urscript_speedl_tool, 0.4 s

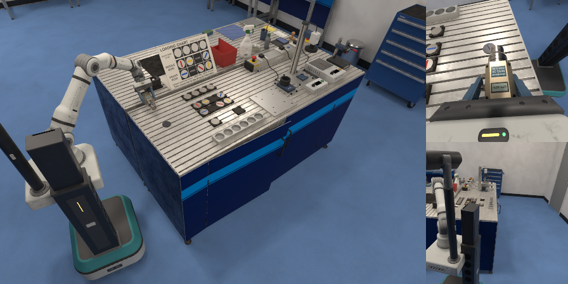R -373 1077 1393, 40 72 -57, -84 3 -55, 64. Base. Camera 2071, 2 72 69, 100 -3 0

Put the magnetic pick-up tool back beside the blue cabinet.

speedl(in_tool([-0.066, -0.047, 0.092, 0.03, 0.12, -0.13]), a=5)
rq_move(128)
set_base([0.000, 0.000, 0.000])
